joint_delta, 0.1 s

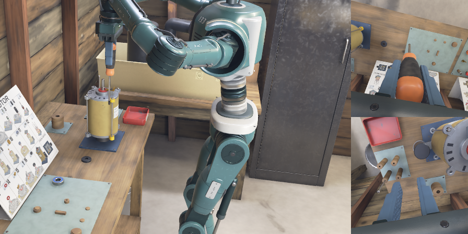R joints 104 32 -105 92 101 -83 57, 494 -142 319, 0 -2 -100, 0 100 -2, 25. L joints 110 65 -82 112 108 -110 50, 383 299 459, 2 0 -100, 1 100 0, 29. Torso joints 486. Base. Camera 67 1611 921, 7 -90 -43, -99 -11 7

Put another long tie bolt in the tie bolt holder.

R508457501541510513580500 L501500501499501499500472 T499 B500500500
